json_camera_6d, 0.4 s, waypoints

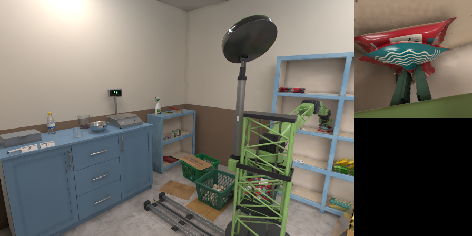R 1640 102 2143, 53 62 58, -63 -16 76, 12. Base. Camera 561, 1 -98 -20
{"arm": {"position": [1.640, 0.102, 2.143], "rotation": [-0.565, 0.766, -0.308, -0.633, -0.162, 0.757], "gripper": 0.012}, "base": [0.000, 0.000, 0.000]}

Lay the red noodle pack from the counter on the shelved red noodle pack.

{"arm": {"position": [1.641, 0.105, 2.144], "rotation": [-0.564, 0.766, -0.307, -0.633, -0.162, 0.757], "gripper": 0.010}, "base": [0.000, 0.000, 0.000]}
